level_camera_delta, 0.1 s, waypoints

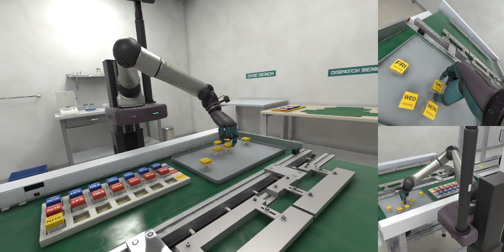R 145 240 758, 0 100 0, 55 0 -83, 25, tips 14 19 125, 15 75 125, 6 43 74, -10 40 66, -22 39 60. Base. Camera 286, -2 21 98, 100 8 0

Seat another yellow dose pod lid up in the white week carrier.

R500508499501501501501t500500500i500500500m500500499r500500499l500500500 B499500500
